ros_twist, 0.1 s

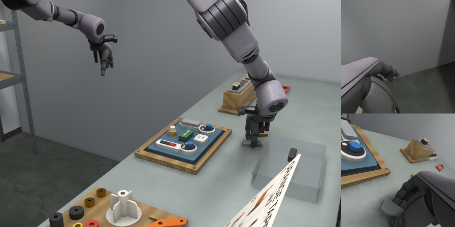R 259 -596 15, 0 0 -100, 100 6 0, 22, tips 15 29 124, 22 66 125, 5 66 125, -11 40 63, -27 38 56. L 622 -33 134, 0 0 -100, -100 0 0, 96, tips 15 12 123, 26 -105 124, 5 -106 125, -16 -106 122, -40 -102 103. Base. Camera -814 -395 569, 92 6 -40, 7 -100 1

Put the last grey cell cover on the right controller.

right_twist: {linear: {x: 0.000, y: 0.000, z: 0.000}, angular: {x: 0.00, y: 0.00, z: 0.00}}
right_gripper: {position: 0.007}
right_thumb: {thumb_x: 0.000, thumb_y: 0.000, thumb_z: 0.000}
right_index: {index_x: 0.000, index_y: 0.000, index_z: 0.000}
right_middle: {middle_x: 0.000, middle_y: 0.000, middle_z: 0.000}
right_ring: {ring_x: 0.000, ring_y: 0.000, ring_z: 0.000}
right_little: {little_x: 0.000, little_y: 0.000, little_z: 0.000}
left_twist: {linear: {x: 0.000, y: 0.000, z: 0.000}, angular: {x: 0.00, y: 0.00, z: 0.00}}
left_gripper: {position: 0.096}
left_thumb: {thumb_x: 0.000, thumb_y: 0.000, thumb_z: 0.000}
left_index: {index_x: 0.000, index_y: 0.000, index_z: 0.000}
left_middle: {middle_x: 0.000, middle_y: 0.000, middle_z: 0.000}
left_ring: {ring_x: 0.000, ring_y: 0.000, ring_z: 0.000}
left_little: {little_x: 0.000, little_y: 0.000, little_z: 0.000}
cmd_vel: {linear: {x: 0.000, y: 0.000}, angular: {z: 0.00}}
